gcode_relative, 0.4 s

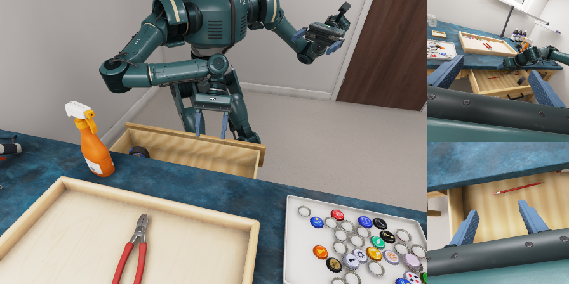R 459 -273 179, 44 -38 -81, -65 -76 0, 68. L 444 109 385, 30 -95 -7, -94 -31 11, 110. Camera 973 -559 643, -66 38 -64, 50 87 0

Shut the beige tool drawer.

T1 G91 G1 X-50.7 Y76.5 Z-27.1 A0.5 B-0.3 C-2.5 S67.8
